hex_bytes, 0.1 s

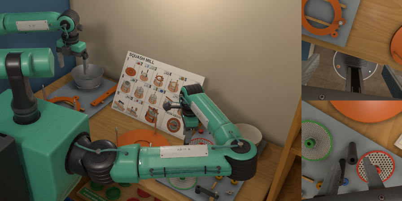R 174 971 1106, -1 100 0, -12 0 99, 39. L -300 780 1304, 0 100 0, 91 0 -42, 110. Base. Camera 1108, 2 58 81, 100 -3 0

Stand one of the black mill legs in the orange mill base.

7FC8058088017EA80BA4F800800800800800800000800800800
